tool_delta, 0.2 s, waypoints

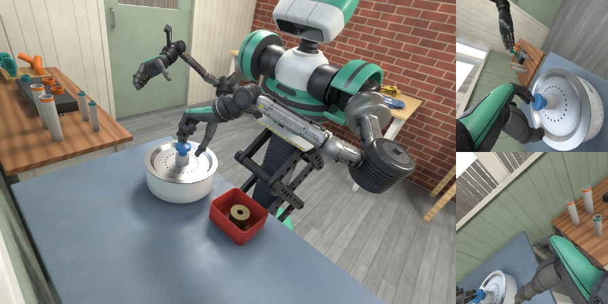R -229 315 875, 27 38 -88, -95 22 -20, 96, tips 15 -12 123, 21 106 124, 4 106 125, -13 107 122, -28 104 102. L -45 373 569, -34 90 -27, 65 1 -76, 59, tips 15 -9 124, 22 -83 124, 6 -84 125, -10 -40 66, -22 -39 60. Camera 533, 9 55 83, 99 -16 0

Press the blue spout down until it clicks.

R500503501500500500500 L506503517497501501501t500500500i502499501m500500500r500500500l500500500
